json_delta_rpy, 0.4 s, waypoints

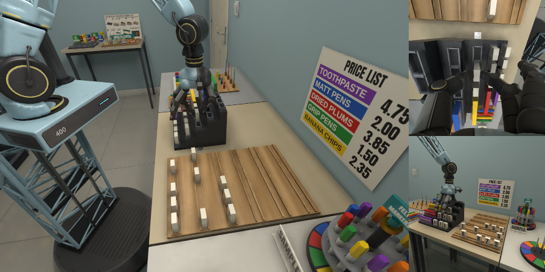R 523 233 138, -2 1 -100, -91 -40 2, 9, tips 0 -18 175, 30 96 176, 0 14 178, -30 94 176. Base. Camera 748 -404 525, -23 76 -61, 96 27 -3

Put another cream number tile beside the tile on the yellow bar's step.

{"arm": {"position": {"x": -0.6, "y": -0.3, "z": -3.4}, "grip": 0.00, "thumb": {"thumb_x": 0.0, "thumb_y": 7.3, "thumb_z": -3.3}, "index": {"index_x": 0.0, "index_y": -0.4, "index_z": 0.2}, "middle": {"middle_x": 0.0, "middle_y": -12.3, "middle_z": -4.9}, "ring": {"ring_x": 0.0, "ring_y": 0.1, "ring_z": -0.1}}, "base": {"forward": -1.0, "left": 0.0, "turn_left": 0.0}}
